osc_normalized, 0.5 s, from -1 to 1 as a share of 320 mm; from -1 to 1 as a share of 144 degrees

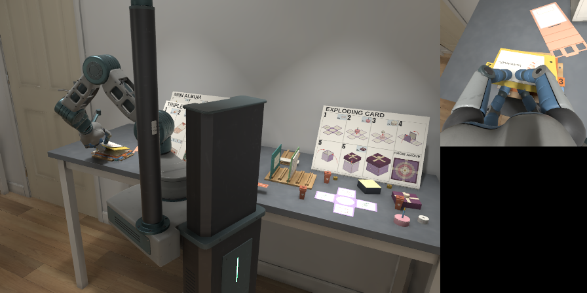R 678 -48 64, 47 -57 -67, -78 9 -62, 18, tips 0 -17 157, 17 0 157, 0 19 158, -19 0 158. Base. Camera -678 553 557, 66 -68 -33, -71 -70 3

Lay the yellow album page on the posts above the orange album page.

[-0.004, 0.038, -0.032, 0.000, 0.000, 0.000, 0.28, 0.000, -0.067, 0.001, 0.067, 0.000, 0.002, 0.000, 0.066, 0.000, -0.067, 0.000, -0.001, 0.000, 0.000, 0.000]
